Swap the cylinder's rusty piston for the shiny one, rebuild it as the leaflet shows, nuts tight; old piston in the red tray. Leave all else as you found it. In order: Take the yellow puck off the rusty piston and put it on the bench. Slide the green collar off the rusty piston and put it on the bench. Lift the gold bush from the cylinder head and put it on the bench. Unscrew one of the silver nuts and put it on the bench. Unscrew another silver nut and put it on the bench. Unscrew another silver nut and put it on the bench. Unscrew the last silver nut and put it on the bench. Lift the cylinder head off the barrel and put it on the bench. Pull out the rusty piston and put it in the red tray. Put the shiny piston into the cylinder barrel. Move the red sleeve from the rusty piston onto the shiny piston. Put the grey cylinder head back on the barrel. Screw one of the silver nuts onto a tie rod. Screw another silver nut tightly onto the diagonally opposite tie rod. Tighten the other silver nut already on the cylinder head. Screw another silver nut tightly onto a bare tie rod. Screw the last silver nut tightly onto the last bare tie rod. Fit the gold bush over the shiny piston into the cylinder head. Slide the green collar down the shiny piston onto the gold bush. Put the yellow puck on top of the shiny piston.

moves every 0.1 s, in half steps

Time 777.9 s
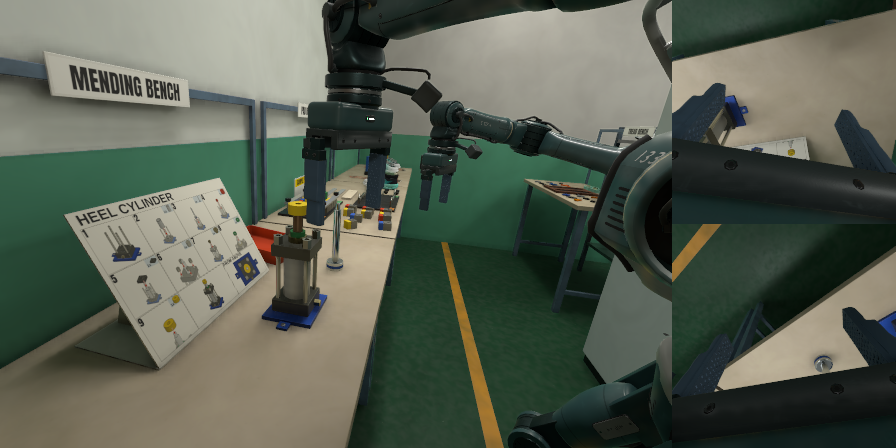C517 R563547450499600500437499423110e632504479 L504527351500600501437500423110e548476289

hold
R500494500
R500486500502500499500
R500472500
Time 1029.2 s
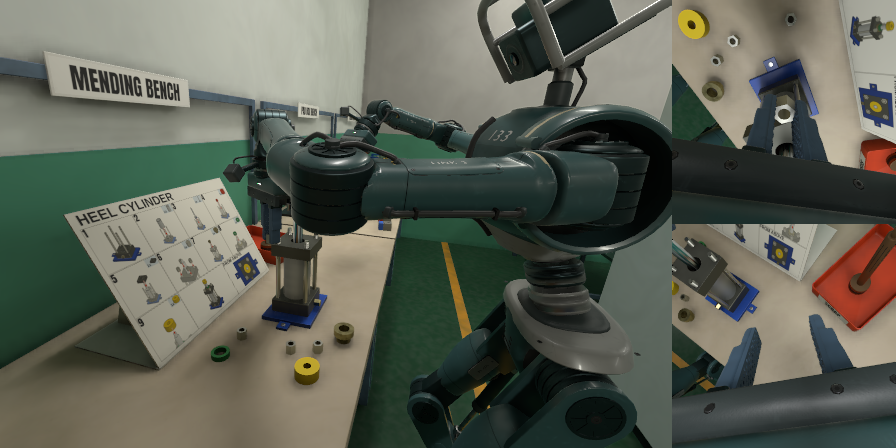C517 R500532484445577467448500586049e596507535 L469557406500600500435500576017e499517336

L509450566500492500500
L506466548500494500500
L502480530500496500500
L501492513
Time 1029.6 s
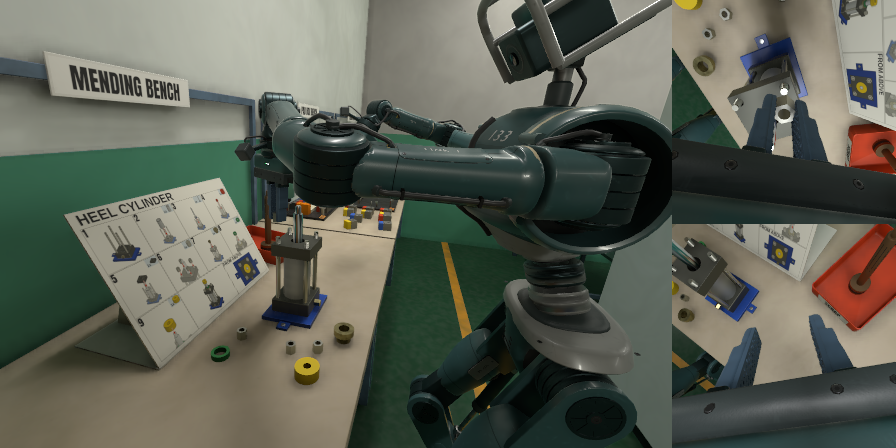C517 R500532484445577467448500586049e596507535 L470550415500600500432500573017e498512347

L502498504
hold
hold
L500512500
L501526502
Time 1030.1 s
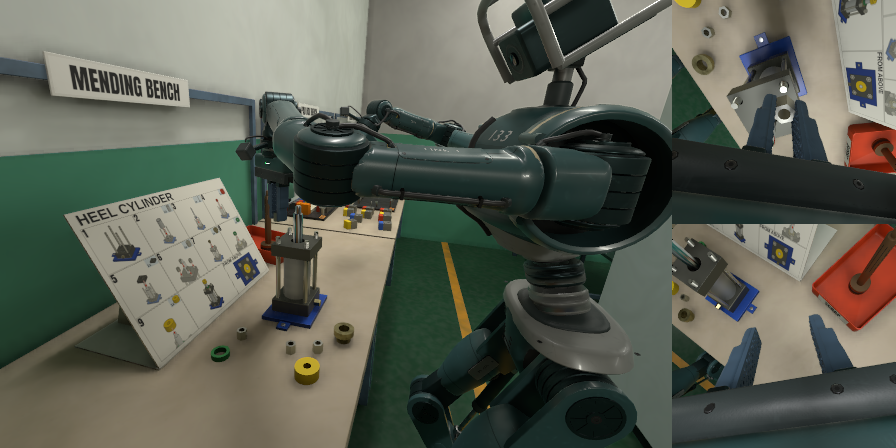C517 R500532484445577467448500586049e596507535 L470551415500600500432500573017e498513347

L501538502
L500542500
L500536500
L500526500
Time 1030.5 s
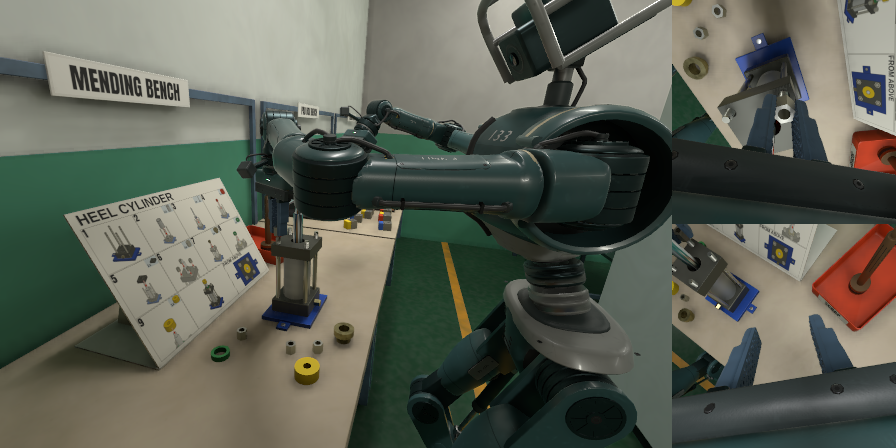C517 R500532484445577467448500586049e596507535 L470559415500600500432500573017e498517347

L500520500
L500526500500500500500
hold
L500528500
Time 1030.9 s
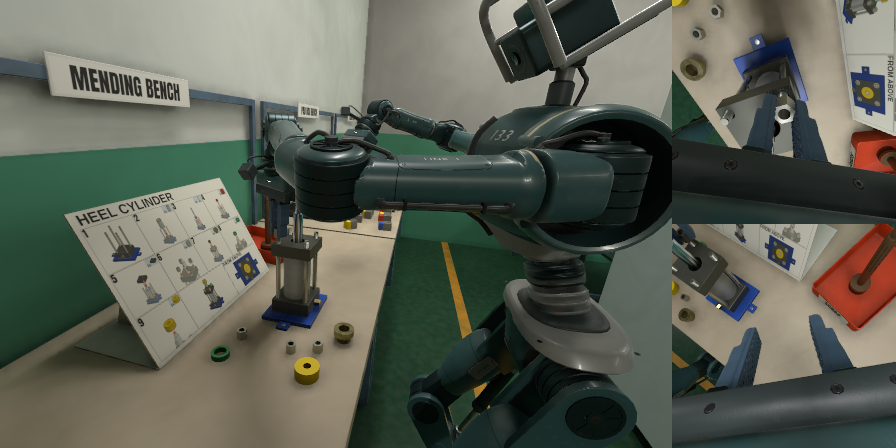C517 R501532484445577467448500586049e596507535 L470559415499600500432499573017e498517347

hold
hold
L500514500
L500504500
L500502500
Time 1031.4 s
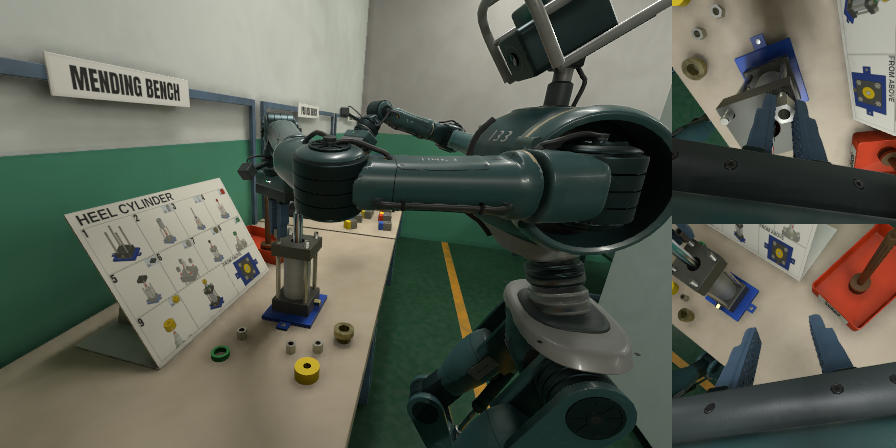C517 R500532484445577467448500586049e596507535 L470559415500600500432500573017e498517347

L500500500
hold
hold
hold
L500504500
L500506500
L500510500
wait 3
L500508500
L501508497
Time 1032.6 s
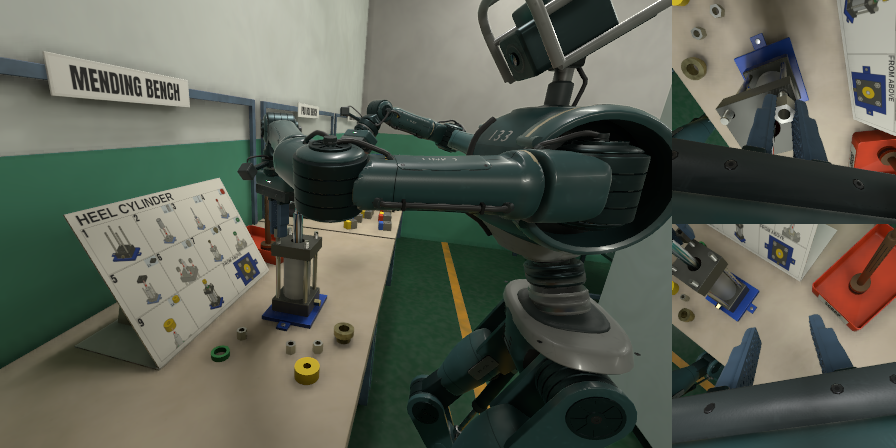C517 R500532484445577467448500586049e596507535 L471559415500600500432500573017e498517347

L499508498
L498508501
L496508502
L499506503
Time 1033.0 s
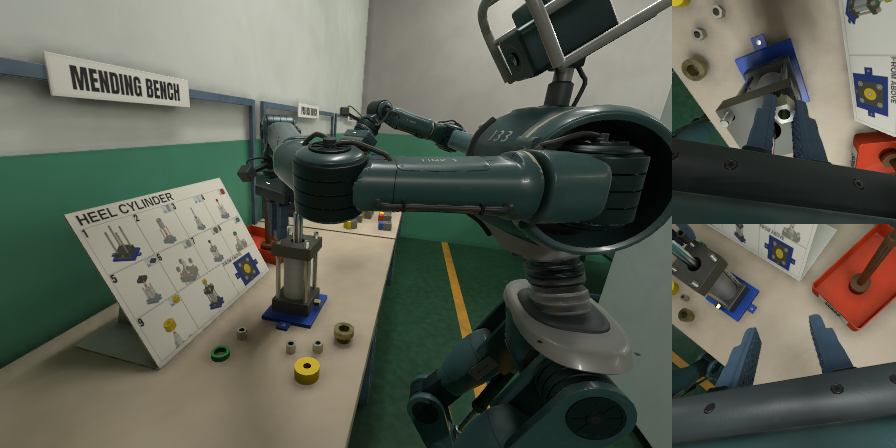C517 R500532484445577467448500586049e596507534 L470560415500600499432501573017e498517347

L501502502
L500502500
L500504500
L500506500
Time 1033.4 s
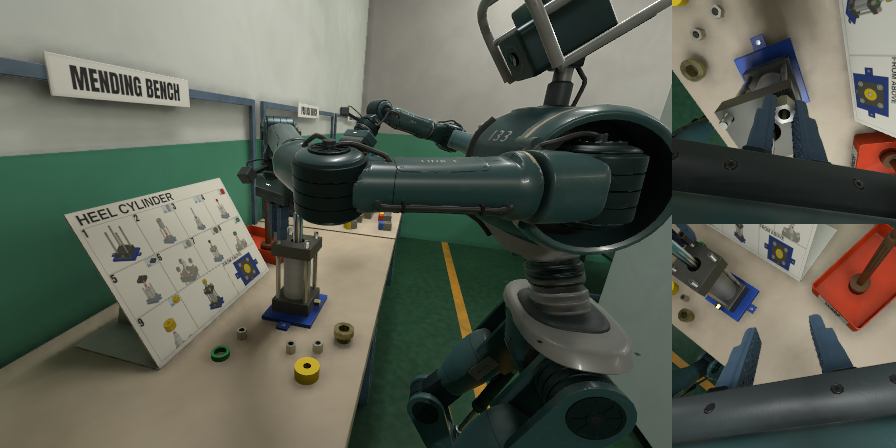C517 R500532484445577467448500586049e596507535 L470561415500600500432500573017e498518346

L500508500
L500508500
L501508502
hold
L500510500
L500510500499500498500
hold
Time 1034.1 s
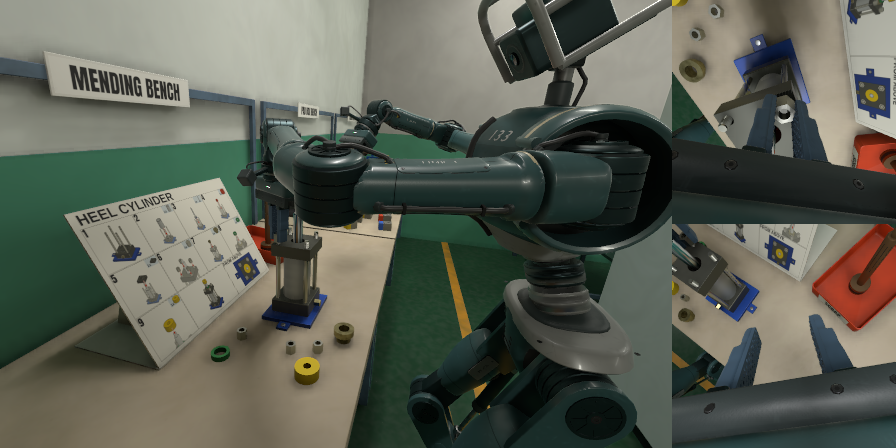C517 R500532484445577467448500586049e596507535 L471562415500600500432500573017e498518346

hold
L502508499
hold
L498500501500500500500
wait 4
L498504501
hold
L498506501
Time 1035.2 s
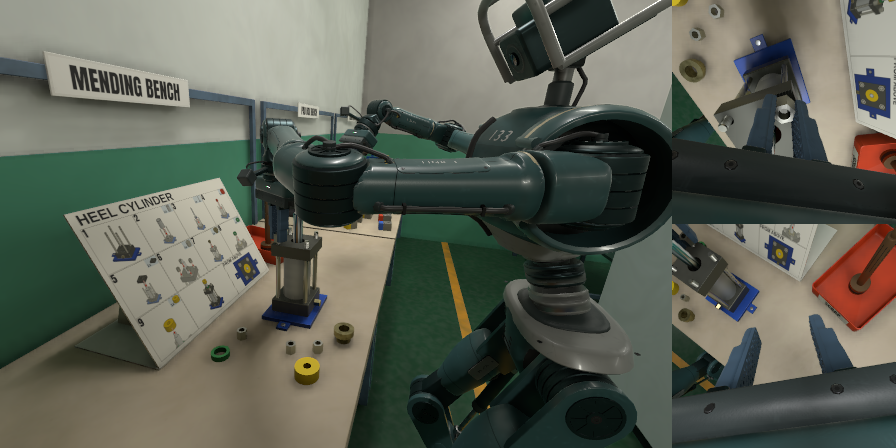C517 R500532484445577467448500586049e596507534 L471562415500600500432500573017e498518346

hold
hold
L498506501500546500500
L498506501500592500500
L498506501499612498500
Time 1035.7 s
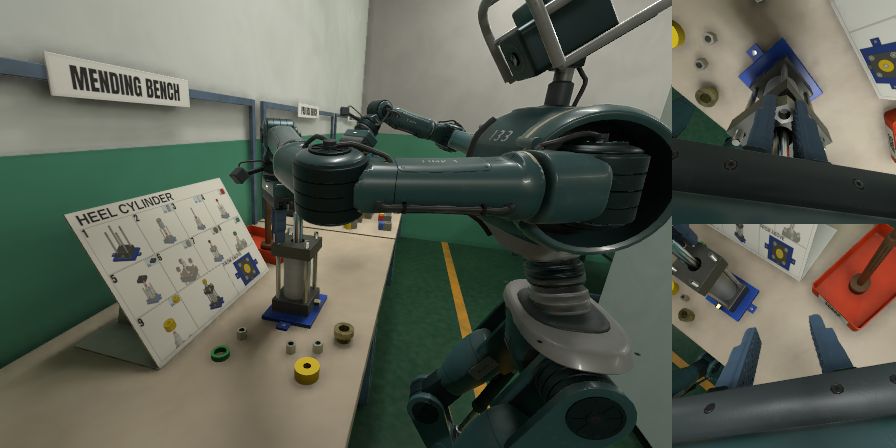C517 R500532484445577467448500586049e596507535 L471562415500600500468500595017e498518346

L498506501499614498500
L498506501499614498500
L498506501499614498500
L498506501499614498500
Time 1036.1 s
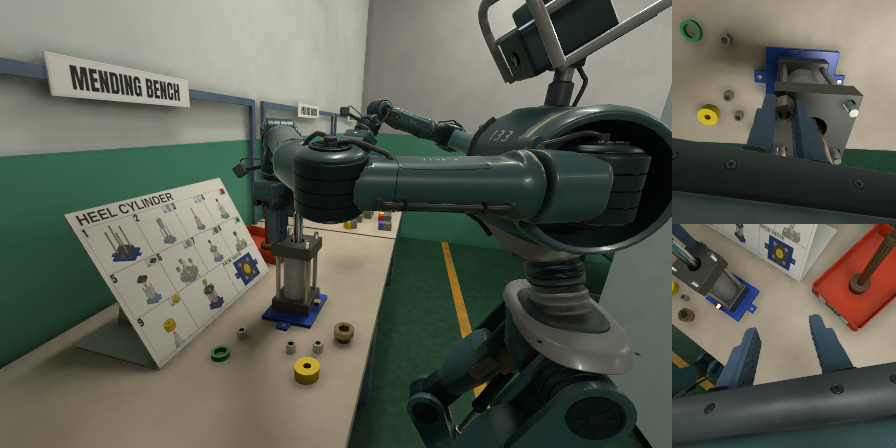C517 R500532484445577467448500586049e596507534 L471562414500600501550500587017e498517345

L498506501497614499500
L499506503497614499500
L499506503497614499500
L499506503497614499500
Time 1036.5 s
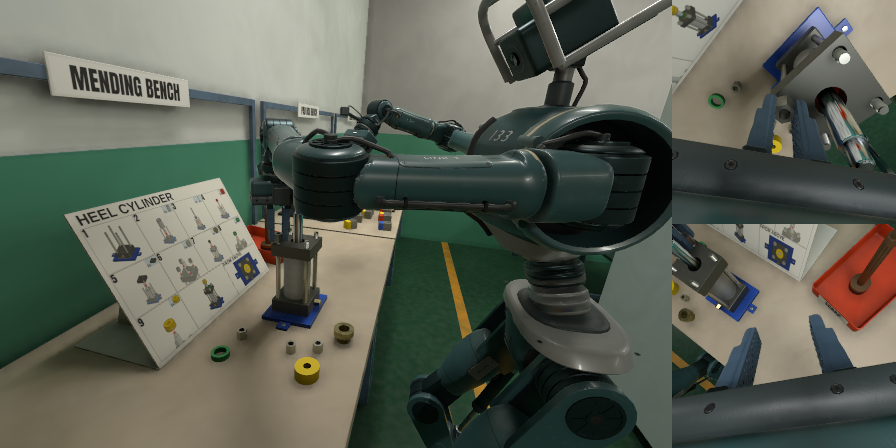C517 R500532484445577467448500586049e596507535 L470562414500600501598500522017e498516345

L499504503497614499500
L499504503497614499500
L499504503498614501500
L501504502498614501500
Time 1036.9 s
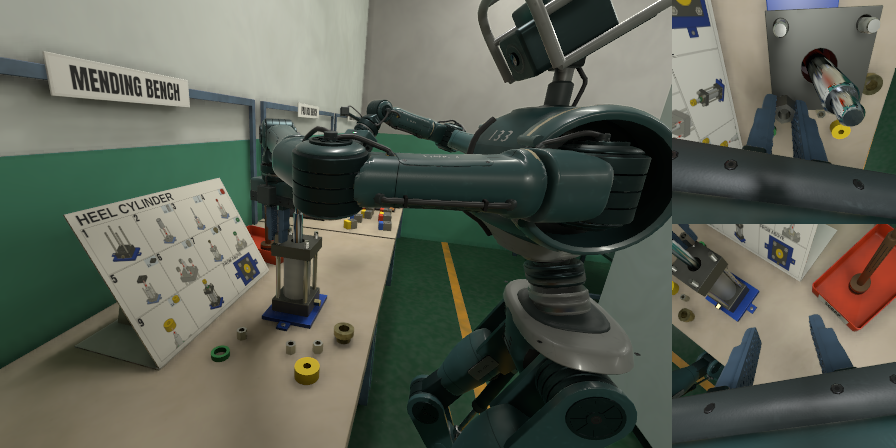C517 R500532484445577467448500586049e596507535 L470562414500600501582501442017e498516345

L501504502498614501500
L501504502498616501500
L501504502498616501500
L501504502498614501500
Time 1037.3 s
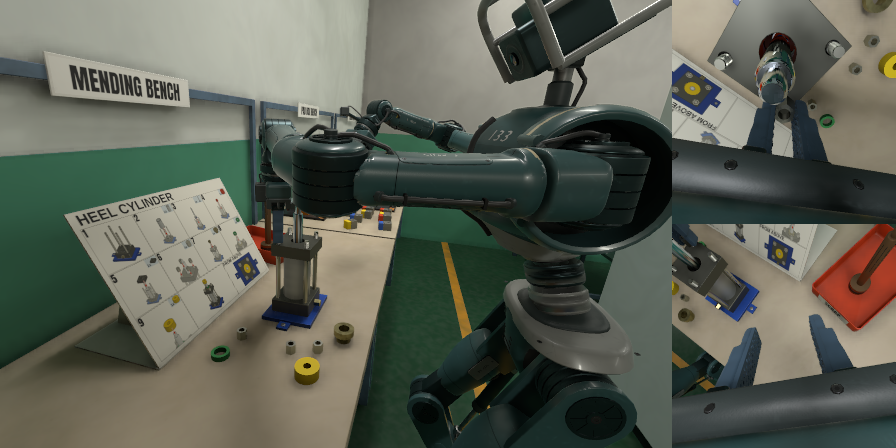C517 R500532484445577467448500586049e596507535 L470562415500600501511501401017e498515345

L501504502498614501500
L501504502498614501500
L501504502498606501500
L501504502498568501500
